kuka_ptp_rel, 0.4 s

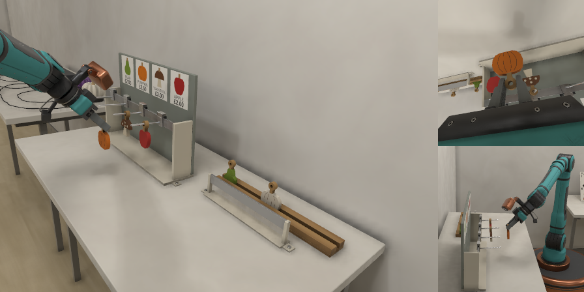R joints -41 -5 113 -44 57 81, 597 301 938, 62 -22 -75, 33 94 0, 22. Camera -36 -448 1271, 81 45 -38, 50 -86 7

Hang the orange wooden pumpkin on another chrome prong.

PTP_REL {A1 -2.83, A2 8.37, A3 -9.70, A4 1.27, A5 2.83, A6 0.55}
GRIP(0.0)
